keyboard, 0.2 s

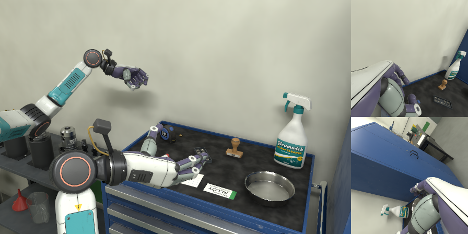R 15 298 540, 49 -9 87, 82 38 -42, 93, tips 15 -10 122, 21 103 119, 4 105 123, -13 105 119, -28 101 98. L -121 368 1118, 60 65 -46, -66 7 -75, 10, tips 18 -27 104, 18 -67 106, 7 -36 87, -9 -32 79, -19 -32 71. Camera 1560, 1 40 92, 100 -2 0

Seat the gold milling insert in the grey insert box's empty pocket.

L> d13 f33 w30 i3 e3 j6 x1 thumb 0 2 0 index 0 1 -1
